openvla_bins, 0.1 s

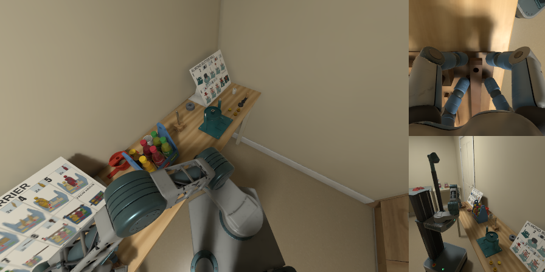R -340 500 500, 0 60 80, 19 78 -59, 47, tips 0 -33 157, 33 0 157, 0 33 158, -33 0 158. Base. Camera 731, 0 -60 -80

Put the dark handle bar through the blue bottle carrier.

128 128 128 128 128 128 59 128 128 128 128 128 128 128 128 128 128 128 128 128 128 128
